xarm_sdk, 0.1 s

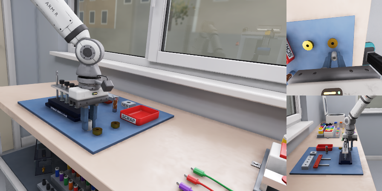R 412 -400 27, 1 0 -100, -100 2 -1, 17. Base. Camera 68 -847 284, 78 57 -26, 61 -79 10
arm.set_servo_cartesian([411.6, -399.9, 27.4, -179.7, 0.0, -91.0])
arm.set_gripper_position(132)
base.move(0.0, 0.0, 0.0)

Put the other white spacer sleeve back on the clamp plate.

arm.set_servo_cartesian([412.6, -396.0, 51.2, -179.6, -0.1, -91.0])
arm.set_gripper_position(87)
base.move(0.1, 0.0, 0.0)
